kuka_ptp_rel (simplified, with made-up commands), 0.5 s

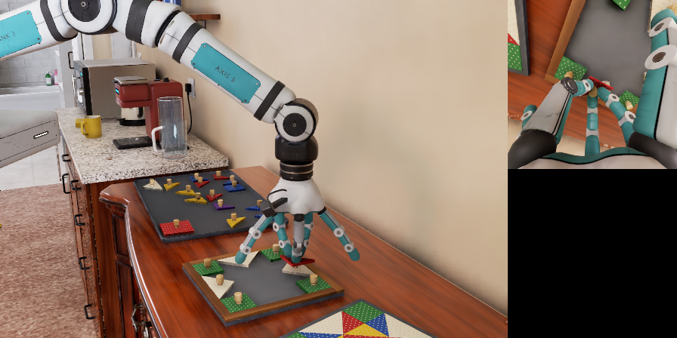R joints -1 63 62 0 55 -103, 749 18 64, 0 0 -100, -25 97 0, 12, tips 0 -11 147, 104 -34 136, 9 12 147, -9 12 147, -104 -34 137. Torso joints 883. Camera 875 -911 499, -21 94 -28, 98 21 -1

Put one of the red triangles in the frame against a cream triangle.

PTP_REL {A1 0.22, A2 2.19, A3 -0.79, A4 0.25, A5 -1.66, A6 -0.40}
GRIP(0.0)
